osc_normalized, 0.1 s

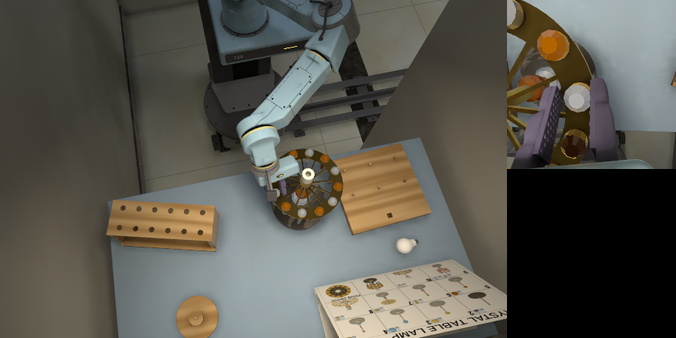R 719 -59 987, 49 8 -87, 17 -99 1, 26. Base. Camera 996 -148 1947, -35 6 -94, 21 98 -2

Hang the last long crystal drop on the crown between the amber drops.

[0.000, 0.000, 0.000, 0.000, 0.000, 0.000, 0.14, 0.000, 0.000, 0.000]
